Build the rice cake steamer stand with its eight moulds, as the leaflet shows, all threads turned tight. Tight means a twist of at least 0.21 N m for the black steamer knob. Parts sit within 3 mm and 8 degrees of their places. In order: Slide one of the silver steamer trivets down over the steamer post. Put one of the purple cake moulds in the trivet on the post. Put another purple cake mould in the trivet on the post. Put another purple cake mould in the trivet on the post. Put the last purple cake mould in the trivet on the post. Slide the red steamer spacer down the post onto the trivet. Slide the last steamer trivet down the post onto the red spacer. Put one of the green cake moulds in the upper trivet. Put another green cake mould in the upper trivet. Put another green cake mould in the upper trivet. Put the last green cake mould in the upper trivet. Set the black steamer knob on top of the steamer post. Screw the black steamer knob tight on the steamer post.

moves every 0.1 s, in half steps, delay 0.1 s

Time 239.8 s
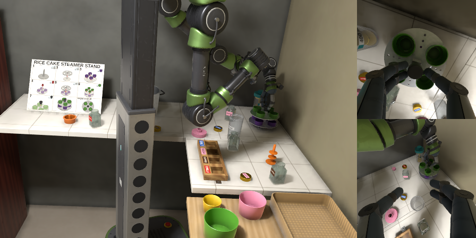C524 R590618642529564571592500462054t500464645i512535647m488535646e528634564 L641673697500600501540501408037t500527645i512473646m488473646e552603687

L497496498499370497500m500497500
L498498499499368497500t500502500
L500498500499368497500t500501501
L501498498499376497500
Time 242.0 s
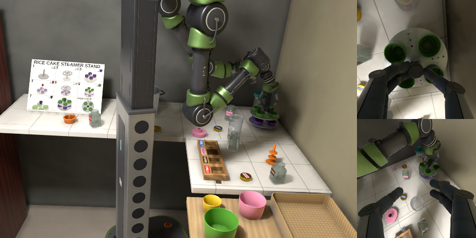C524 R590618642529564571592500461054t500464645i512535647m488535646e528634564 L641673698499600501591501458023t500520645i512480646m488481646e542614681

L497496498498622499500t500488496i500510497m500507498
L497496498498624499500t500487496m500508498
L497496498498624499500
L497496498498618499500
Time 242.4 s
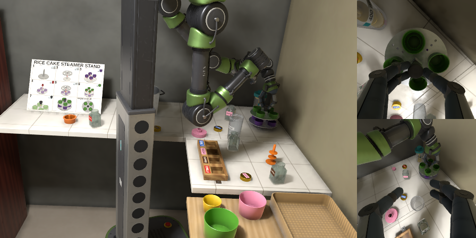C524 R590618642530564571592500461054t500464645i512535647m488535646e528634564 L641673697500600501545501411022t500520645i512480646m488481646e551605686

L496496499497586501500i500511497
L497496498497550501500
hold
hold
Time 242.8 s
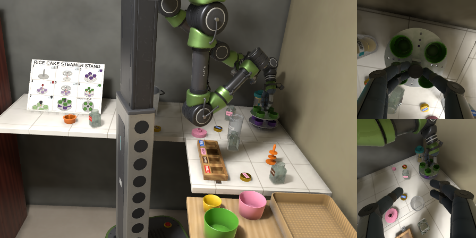C524 R590618642529564571592500462054t500464645i512535647m488535646e528634564 L641673697500600500510500400022t500519645i512480646m488481646e559595689

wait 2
Lt500494498i500505498m500504498
Lt500501500i500501500m500501500
L497498498t500502500i500499500m500499500
L497498498500494500500t500503500i500498500m500497500
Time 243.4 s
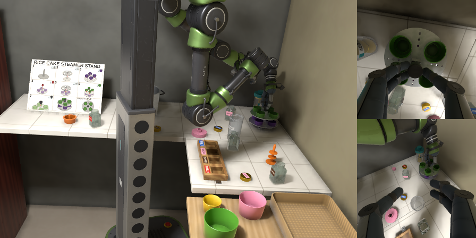C524 R590618642529564571592500462054t500464645i512535647m488535646e528634564 L641673697500600500509500400025t500521645i512478647m488479646e559595689

L497500498500460500500t500503500i500496500m500496500
L497500498500420500500t500508500i500492500m500492500
L497500498500390500500t500508500m500491500
L497498498500374500500i500496500m500495500
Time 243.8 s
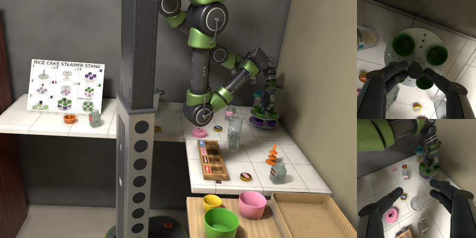C524 R590618642529564571592500462054t500464645i512535647m488535646e528634564 L641673697499600500540501408038t500528645i512472647m488472646e552603687

L498496499501370498500
L498496499501368498500
L500496500499368497500
L501498498499374497500
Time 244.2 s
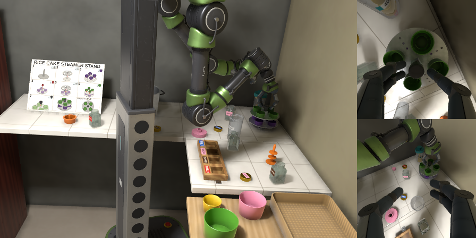C524 R590618642529564571592500462054t500464645i512535647m488535646e528634564 L641673698498600501590502457043t500530645i512471647m488470646e542614681

L501498498499408497500
L499498497499448497500
hold
L498498499
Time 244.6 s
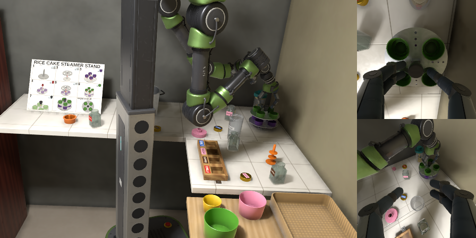C524 R590618642529564571592500462054t500464645i512535647m488535646e528634564 L641673698500600500600500496043t500530645i512471647m488470646e539617678

hold
hold
Lt500492500i500509500m500508500
Lt500499500i500501500m500501500
L497498501t500495499i500505499m500504499
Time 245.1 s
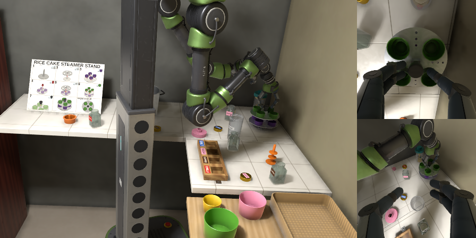C524 R590618642529564571592500462054t500464645i512535647m488535646e528634564 L641673698500600500600500496037t500527645i512474647m488473646e539617678

Lt500496500i500506499m500504500
L499496502t500496501i500505500
Lt500497501i500504501
L499496502501510498500t500496500i500500501m500504500
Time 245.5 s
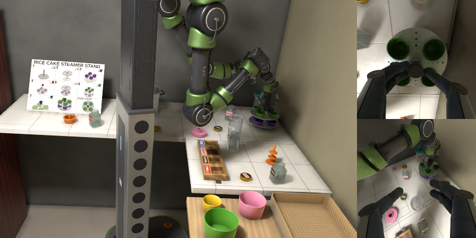C524 R590618642529564571592500462054t500464645i512535647m488535646e528634564 L641673698500600500600500496029t500523645i512478647m488477646e539616678

L498498499501526498500t500496500m500504500
L497498498500558500500t500496499i500504499m500502500
L497498498500588500500t500492497i500508497m500505498
L497498498500608500500t500489495i500511496m500507497
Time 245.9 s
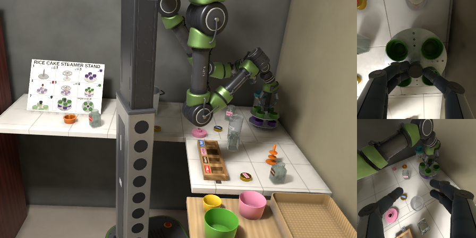C524 R590618642529564571592500462054t500464645i512535647m488535646e528634564 L641673698500600500598500479025t500521646i512479647m488480646e541615680

L497498498498618499500m500506498
L497498498498622499500t500488496i500510497m500507498
L497498498498624499500t500493498i500507498m500504499
L497498498498624499500t500491497i500508498m500505499
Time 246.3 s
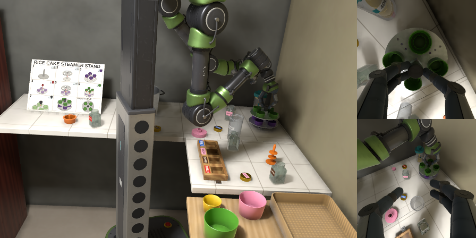C524 R590618642530564571592500461054t500464645i512535647m488535646e528634564 L641673697499600501566501425022t500520644i512480646m488481646e548608685

L497498498498616499500m500504499
L497496498498586499500t500492498i500507498
Lt500491497i500508497m500505498
Lt500490497i500510497m500507498
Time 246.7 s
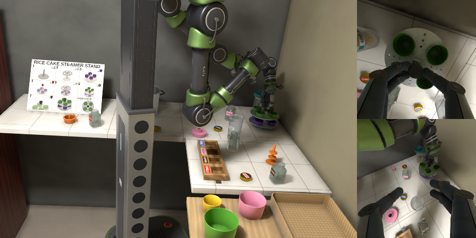C524 R590618642530564571592500461054t500464645i512535647m488535646e528634564 L641673697500600500514500401023t500520645i512480647m488480646e558596689

Lt500489496i500511497m500508498
L498496499500502500500
Lt500488496
Lt500492498i500508498m500505499
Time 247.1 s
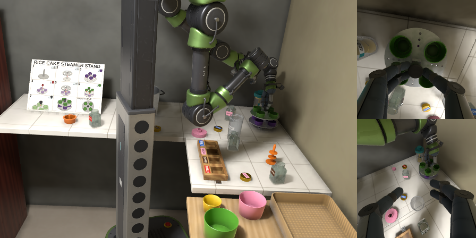C524 R590618642530564571592500462054t500464645i512535647m488535646e528634564 L641673697500600500509500400022t500519645i512480647m488481646e559595689

Lt500491497i500509497m500506498
Lt500489497i500511497m500507498
L497498498t500495498i500505499m500504499
Lt500500499i500500501m500500501
L497500498t500502500i500499500m500498500
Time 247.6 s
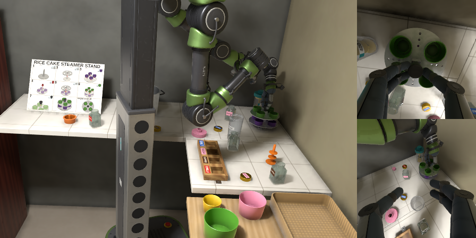C524 R590618642530564571592500462054t500464645i512535647m488535646e528634564 L641673697500600500509500400023t500520645i512479647m488480646e559595689

Lt500503500i500497500m500497500
L497502498500478500500t500504500i500496499m500496499
L497500498500440500500t500508500i500492499m500492500
L497500498500402500500m500491500
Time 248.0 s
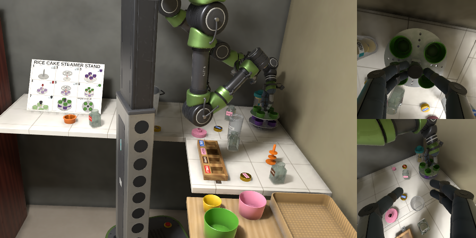C524 R590618642529564571592500461054t500464645i512535647m488535646e528634564 L641673697500600500519500402032t500525645i512475647m488476646e557598688

L497498498500380500500t500505501m500494501
L497496498498372499500i500498500m500498500
L498496499498368499500t500502500
L498498499499368497500t500501500
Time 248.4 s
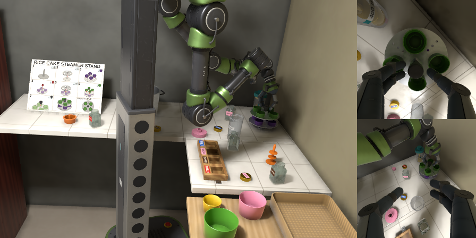C524 R590618642529564571592500462054t500464645i512535647m488535646e528634564 L641673698499600500576501435043t500530646i512470646m488470646e545611683

L501498498501368498500
L501498498499390497500
L501496498499428497500
hold
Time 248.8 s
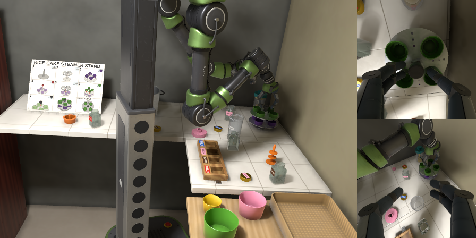C524 R590618642529564571592500462054t500464645i512535647m488535646e528634564 L641673698500600500600500491043t500531645i512470646m488471646e539616679

hold
L498498499
hold
Lt500496500i500504500m500503500
Lt500489500i500511500m500511500
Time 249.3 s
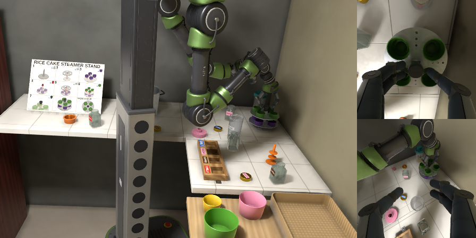C524 R590618642529564571592500462054t500464645i512535647m488535646e528634564 L641673698500600500600500497043t500531645i512470646m488471646e539617678

Lt500492500i500508500m500508500
L497498501t500496499i500503500m500503500
Lt500498500i500502500m500502500
Lt500497500
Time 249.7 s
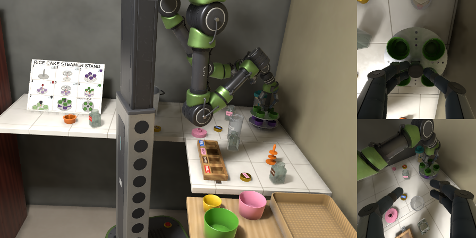C524 R590618642529564571592500462054t500464645i512535647m488535646e528634564 L641673698500600500600500497027t500522645i512478646m488478646e539617678

L499498502t500492498i500506499m500506499
L497498501500510500500t500487495i500510497m500509497
L497498501500526500500t500487495i500510497m500509497
L497498501500558500500t500487495i500511496m500510497
L496498499500588500500i500511497
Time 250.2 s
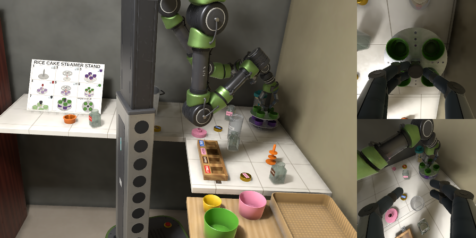C524 R590618642529564571592500461054t500464645i512535647m488535646e528634564 L641673698500600500599500489023t500520645i512479646m488481646e540616679

L496498499501610498500
L497498498499620497500
L497498498498622499500i500510497m500508498
L497498498498624499500
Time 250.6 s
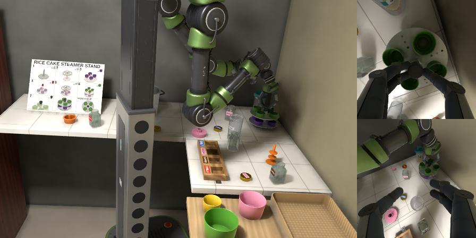C524 R590618642530564571592500461054t500464645i512535647m488535646e528634564 L641673697500600501578501437022t500520645i512480646m488481646e546611684

L496498499498624499500
L496498499498618499500
L496496499497586501500
L498496499497550501500
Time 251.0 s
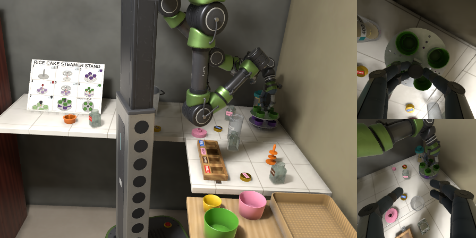C524 R590618642530564571592500461054t500464645i512535647m488535646e528634564 L641673697500600501524501403022t500520644i512480646m488481646e557598688

hold
hold
hold
hold
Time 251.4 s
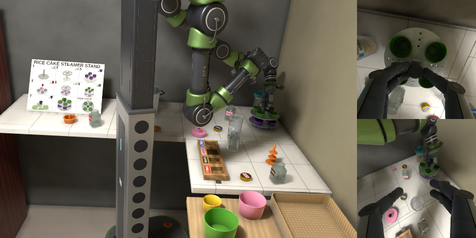C524 R590618642529564571592500462054t500464645i512535647m488535646e528634564 L641673697500600500510500400022t500520644i512480646m488481646e559594689

L497498498t500494498i500505498m500505498
Lt500501500i500501500m500501500
L495498497t500502500i500499500m500499500
L495498497500494500500t500503500i500497500m500497500
L496498495502460501500t500503500i500496500m500496500
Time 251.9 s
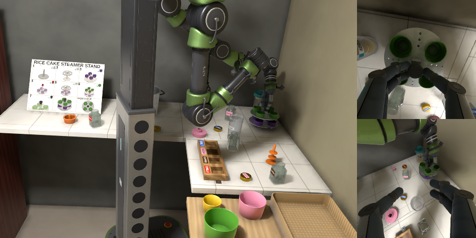C524 R590618642529564571592500462054t500464645i512535647m488535646e528634564 L641673697500600500509500400026t500522645i512478646m488479646e559595689

L498498496502422501500t500507500i500493500m500492500
L497498498500390500500t500507500i500493500m500492500
L498498499498376499500i500496500m500495500
L497498501499370497500t500503501i500498500
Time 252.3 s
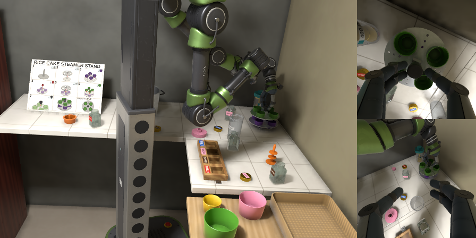C524 R590618642529564571592500462054t500464645i512535647m488535646e528634564 L641673697499600501548501412040t500528645i512471647m488472646e549607685

L498498499499368497500
L498498499501368498500
L501496498499376497500
L501496498499410497500
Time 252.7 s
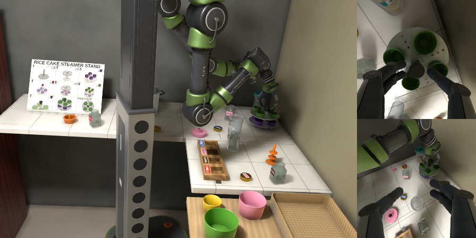C524 R590618642529564571592500462054t500464645i512535647m488535646e528634564 L641673698499600500594501465042t500530646i512471647m488471646e541615680

L501496498499448497500
hold
hold
hold
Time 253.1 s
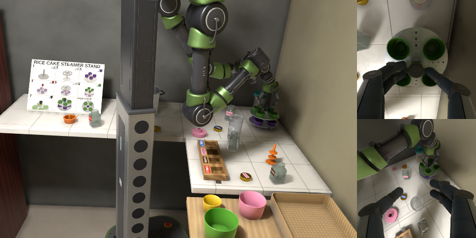C524 R590618642529564571592500462054t500464645i512535647m488535646e528634564 L641673698500600500600500496043t500530646i512471647m488471646e539617678

hold
Lt500491500i500508500m500508500
L498498499t500498499i500501500m500501500
Lt500493498i500505499m500504499
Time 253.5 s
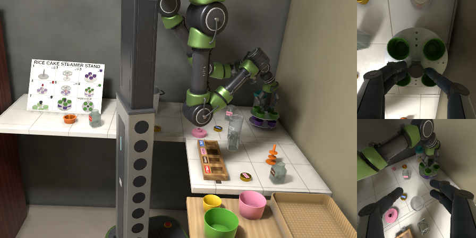C524 R590618642529564571592500462054t500464645i512535647m488535646e528634564 L641673698500600500600500496034t500526646i512474647m488475646e539617678

Lt500495500i500505500m500504500
L499498502t500496500i500505500
Lt500497501
L499498502500510500500t500501500i500504500m500504500
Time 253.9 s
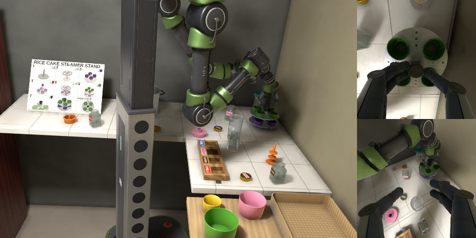C524 R590618642529564571592500461054t500464645i512535647m488535646e528634564 L641673698500600500600500496027t500522645i512478646m488478646e539616678

L498498499500526500500t500499500i500501500m500500501
L498498499500558500500t500494498i500505499m500503499
L498498499500588500500t500489496i500508497m500507497
L498498499500608500500t500493498i500506498m500504498
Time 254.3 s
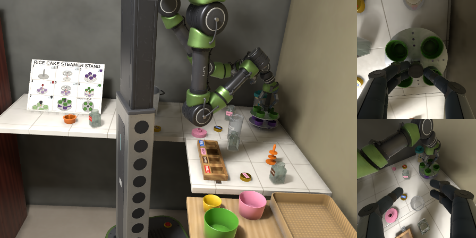C524 R590618642529564571592500462054t500464645i512535647m488535646e528634564 L641673698499600500596501472024t500521645i512480646m488480646e541615680

L497498498498618499500t500495499i500504499
L497498498498622499500t500494498i500505498
L497498498498622499500t500492497i500506498m500505499
L497498498498624499500t500491497i500507498m500506499
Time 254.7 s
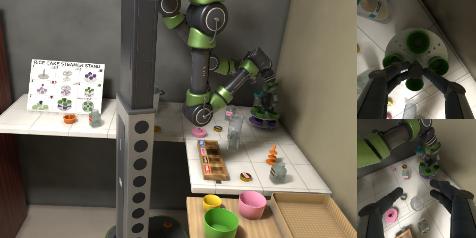C524 R590618642530564571592500461054t500464645i512535647m488535646e528634564 L641673698499600501559501420023t500520644i512480646m488480646e549608685

L497498498498616499500t500490496i500509497m500507498
L496496499498586499500t500489496i500510497m500508497
L497496498497550501500
hold
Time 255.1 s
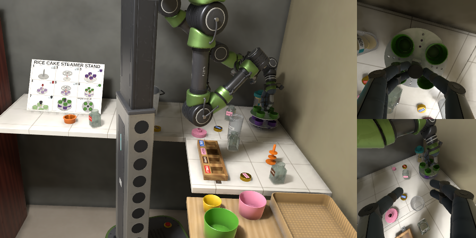C524 R590618642530564571592500461054t500464645i512535647m488535646e528634564 L641673697500600500512500401022t500520644i512480646m488480645e559595689

Lm500508498
hold
hold
Lt500493498i500507498m500505499
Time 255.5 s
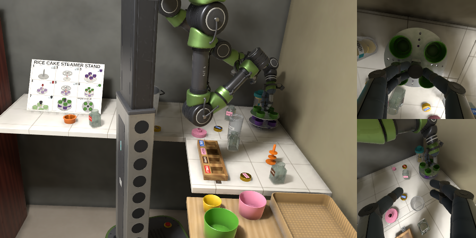C524 R590618642530564571592500462054t500464645i512535647m488535646e528634564 L641673697500600500509500400024t500520644i512479646m488480646e560593689

Lt500497499i500503499m500503499
Lt500499500i500501500m500501500
L497498498501500498500t500501500i500499500m500499500
Lt500503500i500497500m500497500
L497498498501478498500t500504500i500496500m500496500
L497498498500440500500t500507500i500493500m500493500
L497500498500402500500t500507500m500493500
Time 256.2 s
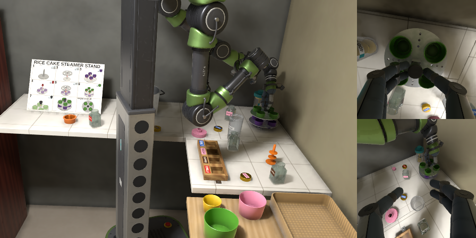C524 R590618642529564571592500461054t500464645i512535647m488535646e528634564 L641673697500600501514501401030t500523645i512476646m488476646e557598688

L496498499500380500500t500505500m500495500
L497498498499372497500t500503500
L498496499499368497500t500502501
L498498499499368497500
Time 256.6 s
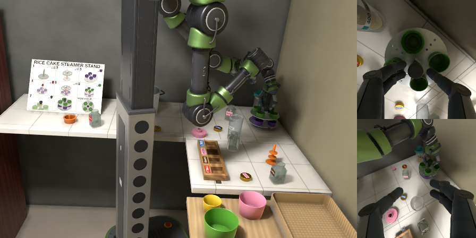C524 R590618642529564571592500462054t500464645i512535647m488535646e528634564 L641673698499600501569501428042t500529645i512471646m488471646e545611683

L500498500499368497500
L501498498499390497500
L501496498499428497500
hold
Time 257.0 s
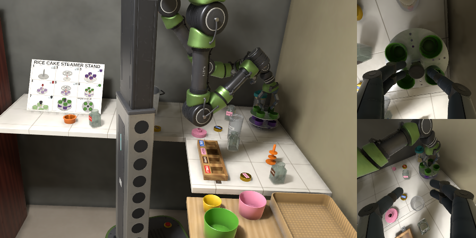C524 R590618642529564571592500462054t500464645i512535647m488535646e528634564 L641673698499600500599501487043t500531645i512471646m488471646e540616679

hold
hold
hold
Lt500496500i500504500m500503500
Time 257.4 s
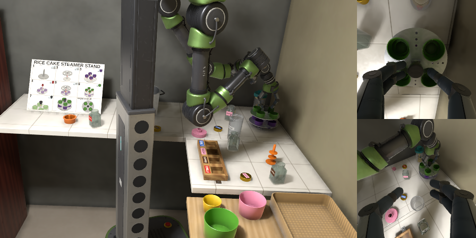C524 R590618642529564571592500462054t500464645i512535647m488535646e528634564 L641673698500600500600500497043t500531646i512471646m488471646e539617678

Lt500488500i500511500m500511500
Lt500492500i500507500m500508500
Lt500496499i500503500m500503500
Lt500497500i500502500m500502500
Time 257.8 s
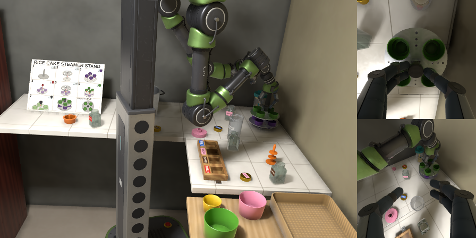C524 R590618642529564571592500462054t500464645i512535647m488535646e528634564 L641673698500600500600500496027t500522645i512478646m488478646e539617678

Lt500497499
L497498501500510500500t500492498i500506499m500506499
L497498501500526500500t500487495i500509497m500509497
L497500501500558500500t500487495i500510496m500509497
L497498498500588500500t500487495i500511496
